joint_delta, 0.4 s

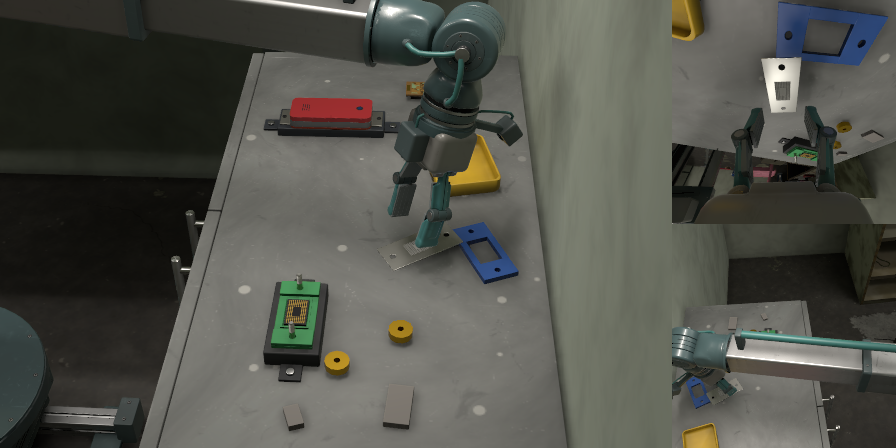R joints 22 89 207 244 -11 -100 -44, 839 -361 848, -25 -11 -96, 37 -93 1, 53. Torso joints 601. Base. Camera 697 -1208 1566, 4 76 -64, 100 -8 -3

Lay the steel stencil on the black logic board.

R499494501501503504510500 B500500500
